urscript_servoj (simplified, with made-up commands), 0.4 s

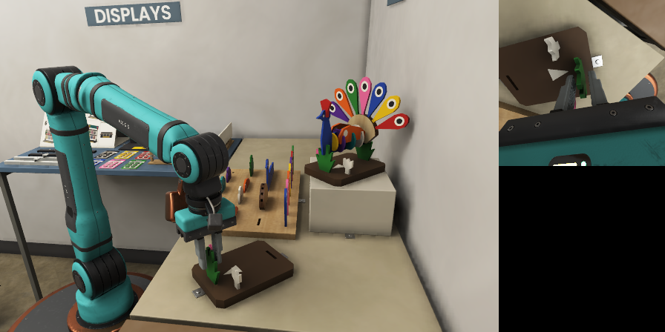R joints 54 -3 107 0 76 -163, 387 -451 920, 0 0 -100, -95 -32 -1, 22. Camera 332 -1068 1351, 22 91 -35, 97 -24 -4
servoj([0.9472, -0.0569, 1.8758, 0.0064, 1.3195, -2.8406])
rq_move(203)

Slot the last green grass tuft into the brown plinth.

servoj([0.9457, -0.0594, 1.8569, 0.0054, 1.3411, -2.8390])
